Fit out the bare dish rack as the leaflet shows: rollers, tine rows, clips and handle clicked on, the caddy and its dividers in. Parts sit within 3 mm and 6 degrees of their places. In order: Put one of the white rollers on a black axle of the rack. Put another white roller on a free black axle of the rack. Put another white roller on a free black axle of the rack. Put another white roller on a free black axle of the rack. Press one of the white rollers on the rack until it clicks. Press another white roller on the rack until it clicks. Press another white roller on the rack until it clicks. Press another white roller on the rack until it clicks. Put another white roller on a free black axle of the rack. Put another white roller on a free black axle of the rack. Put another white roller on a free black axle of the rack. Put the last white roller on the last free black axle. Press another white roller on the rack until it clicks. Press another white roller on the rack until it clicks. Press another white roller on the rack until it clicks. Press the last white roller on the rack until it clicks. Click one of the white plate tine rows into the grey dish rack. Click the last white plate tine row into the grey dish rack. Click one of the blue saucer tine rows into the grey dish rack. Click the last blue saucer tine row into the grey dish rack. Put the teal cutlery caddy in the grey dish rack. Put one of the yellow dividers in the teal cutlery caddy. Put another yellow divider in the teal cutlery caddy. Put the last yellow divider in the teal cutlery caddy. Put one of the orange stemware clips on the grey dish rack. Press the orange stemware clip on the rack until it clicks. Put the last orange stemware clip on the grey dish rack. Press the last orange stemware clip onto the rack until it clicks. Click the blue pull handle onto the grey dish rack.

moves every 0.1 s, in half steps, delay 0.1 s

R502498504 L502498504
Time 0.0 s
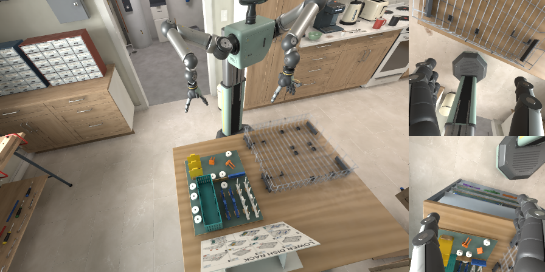C549 R463699492499600500586501551126t500425645i523574647m500574647r477574647e434596554 L599683484499600500414500449126t500576645i523426647m500426647r477426647e638581545

R502498502
R504502500500500498500
R512506499500498496500e493512493 L500498502
R520510498499496494500e489526493
R528514496499494492500e487532487
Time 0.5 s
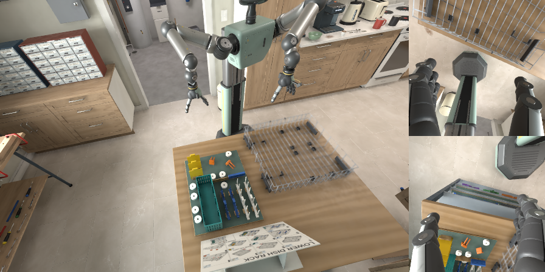C549 R465700492502600500585499552126t500425645i523574647m500574647r477574647e433599553 L599683484499600500414500449126t500576645i523426647m500426647r477426647e638581545

R535518493499492488500e488538481
R543522490499490486500e486546477
R553522486499488486500e484554471
R562522483499484484500e485560463
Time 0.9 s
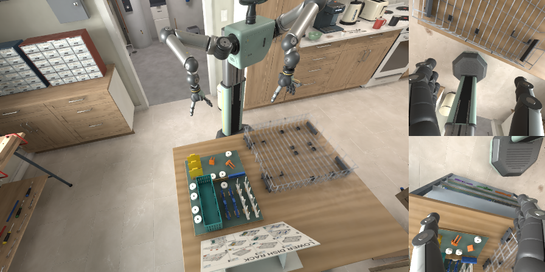C549 R474705489511599500581491558126t500425645i523574647m500574647r477574647e430609548 L599683484499600500414500449126t500576645i523426647m500426647r477426647e638581545

R568520480497482484500e490560457
R574518478497480484500e492562451
R580514477497478484500e497560444
R586508475495474484500e503558438
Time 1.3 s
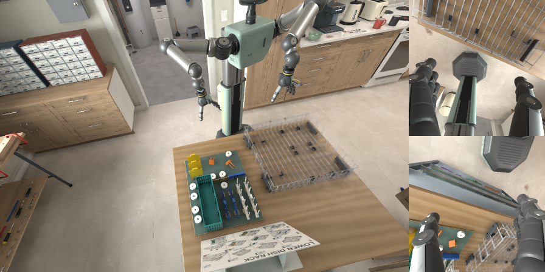C549 R489710484523597501571483568126t500425645i523574647m500574647r477574647e428622538 L599683484499600500414500449126t500576645i523426647m500426647r477426647e638581545

R589502473493472485500e508552434
R589496473491470487500e514546431
R587490473491470489500e522538426
R585484473489468493500e529528420
